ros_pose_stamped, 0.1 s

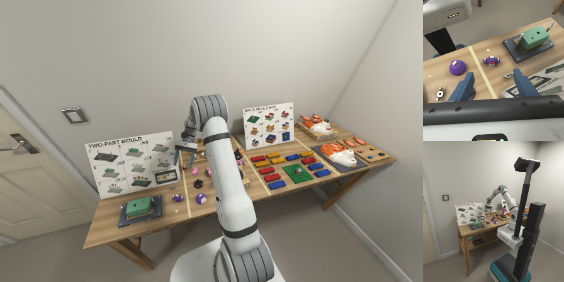R 518 76 154, -61 45 -66, 50 86 13, 70. Base. Camera 3 118 715, 72 -29 -63, -37 -93 0
pose: {position: {x: 0.5183, y: 0.0764, z: 0.1536}, orientation: {x: -0.210, y: -0.886, z: -0.163, w: 0.380}}
gripper: {position: 0.0697}
base: {forward: 0.0000, left: 0.0000, turn_left: 0.000}

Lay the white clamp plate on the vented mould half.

pose: {position: {x: 0.5378, y: 0.0347, z: 0.1513}, orientation: {x: -0.081, y: -0.906, z: -0.116, w: 0.398}}
base: {forward: 0.0000, left: 0.0000, turn_left: 0.001}
